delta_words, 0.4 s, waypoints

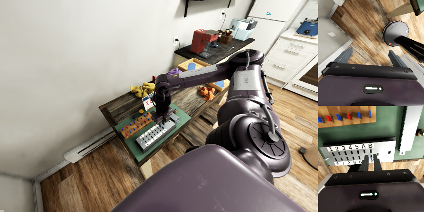R 18 572 370, 0 100 0, 76 0 65, 14. L -481 293 45, 0 100 0, 99 0 -11, 110. Base. Head -42 48. Camera 660, 0 74 67, 100 0 0

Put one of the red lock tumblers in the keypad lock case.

R left 90 down 10 away 113 tipaway 0 L left 1 tipaway 0 B500500500
